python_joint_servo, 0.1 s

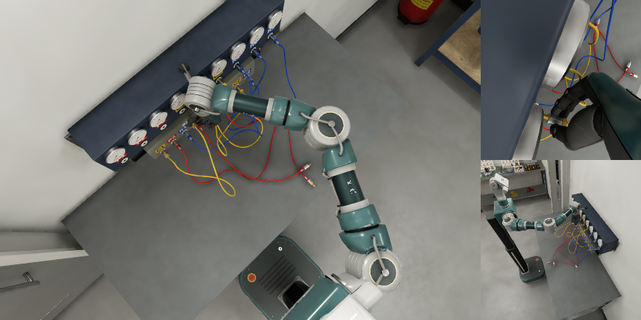R joints 95 31 -94 65 -87 88 -42, 679 -136 331, 19 58 -79, -17 -77 -61, 10, tips 13 32 124, 22 55 125, 6 58 125, -10 43 56, -22 42 51. Torso joints 867. Base. Camera 324 2 1322, 16 -15 -97, -69 -72 0
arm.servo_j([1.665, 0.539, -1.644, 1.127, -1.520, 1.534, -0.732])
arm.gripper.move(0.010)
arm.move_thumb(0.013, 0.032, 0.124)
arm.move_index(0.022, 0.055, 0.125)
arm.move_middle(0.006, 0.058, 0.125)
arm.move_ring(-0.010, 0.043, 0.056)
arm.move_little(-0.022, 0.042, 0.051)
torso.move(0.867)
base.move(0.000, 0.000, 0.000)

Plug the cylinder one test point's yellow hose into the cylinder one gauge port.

arm.servo_j([1.659, 0.486, -1.641, 1.013, -1.522, 1.533, -0.791])
arm.gripper.move(0.000)
arm.move_thumb(0.017, 0.060, 0.113)
arm.move_index(0.020, 0.040, 0.119)
arm.move_middle(0.005, 0.045, 0.119)
arm.move_ring(-0.011, 0.042, 0.056)
arm.move_little(-0.021, 0.041, 0.051)
